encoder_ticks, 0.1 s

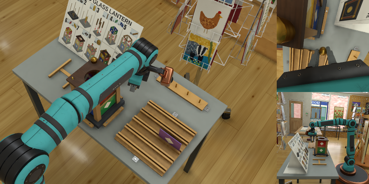R joints -2 3 98 7 82 66, 673 47 121, -6 13 -99, 91 41 0, 24. Camera 78 -397 1172, 46 32 -83, 62 -78 4
2028,2080,3162,2132,2982,2800,24

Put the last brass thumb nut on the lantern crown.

2020,2079,3077,2119,3090,2631,0
